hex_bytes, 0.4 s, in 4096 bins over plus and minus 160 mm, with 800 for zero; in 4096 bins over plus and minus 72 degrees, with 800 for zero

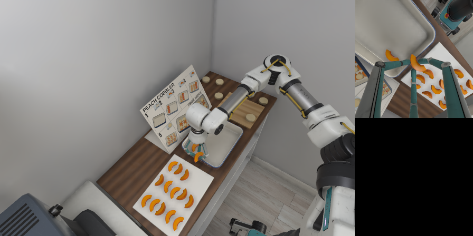R 33 902 513, -1 100 -1, -39 -1 -92, 24, tips 0 -18 199, 18 10 200, -15 8 199. Base. Camera 989, -6 77 64, 100 7 0

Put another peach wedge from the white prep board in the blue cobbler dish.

795590996800800800F1A8007F0801800800800800800800800800800
